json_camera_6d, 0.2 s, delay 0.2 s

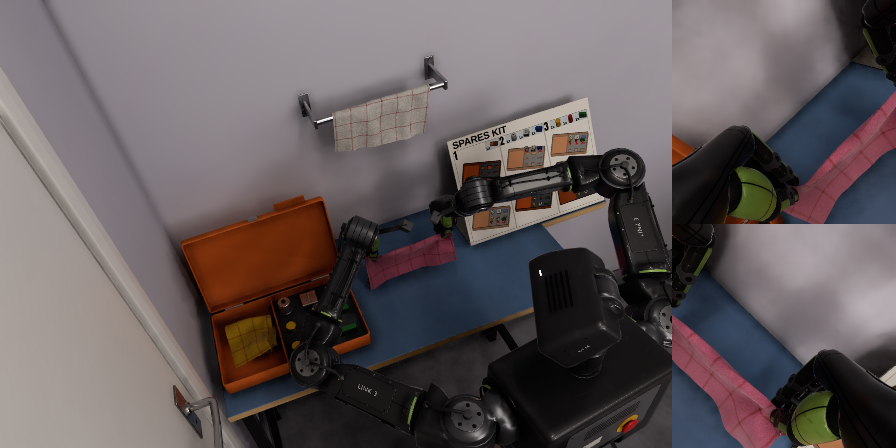R 275 21 1399, 12 71 70, -48 -57 67, 0, tips 15 40 124, 21 52 126, 4 51 125, -13 47 122, -27 49 109. L 94 77 1380, 19 68 71, 11 70 -70, 0, tips 15 -38 125, 22 -50 126, 4 -49 125, -12 -47 122, -28 -49 109. Base. Camera 1152, -15 -70 -69
{"right": {"position": [0.275, 0.021, 1.399], "rotation": [-0.871, 0.411, -0.268, -0.475, -0.574, 0.667], "gripper": 0.000, "thumb": [0.015, 0.040, 0.124], "index": [0.021, 0.052, 0.126], "middle": [0.004, 0.051, 0.125], "ring": [-0.013, 0.047, 0.122], "little": [-0.027, 0.049, 0.109]}, "left": {"position": [0.094, 0.077, 1.380], "rotation": [0.976, -0.209, -0.056, 0.110, 0.701, -0.704], "gripper": 0.000, "thumb": [0.015, -0.038, 0.125], "index": [0.022, -0.050, 0.126], "middle": [0.004, -0.049, 0.125], "ring": [-0.012, -0.047, 0.122], "little": [-0.028, -0.049, 0.109]}, "base": [0.000, 0.000, 0.000]}

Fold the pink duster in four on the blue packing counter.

{"right": {"position": [0.286, 0.052, 1.402], "rotation": [-0.871, 0.414, -0.263, -0.478, -0.596, 0.645], "gripper": 0.000, "thumb": [0.016, 0.054, 0.119], "index": [0.020, 0.042, 0.122], "middle": [0.004, 0.048, 0.123], "ring": [-0.013, 0.047, 0.122], "little": [-0.027, 0.049, 0.109]}, "left": {"position": [0.105, 0.110, 1.382], "rotation": [0.978, -0.202, -0.050, 0.115, 0.725, -0.679], "gripper": 0.000, "thumb": [0.017, -0.055, 0.119], "index": [0.020, -0.040, 0.121], "middle": [0.004, -0.045, 0.123], "ring": [-0.012, -0.047, 0.122], "little": [-0.028, -0.050, 0.109]}, "base": [0.000, 0.000, 0.000]}
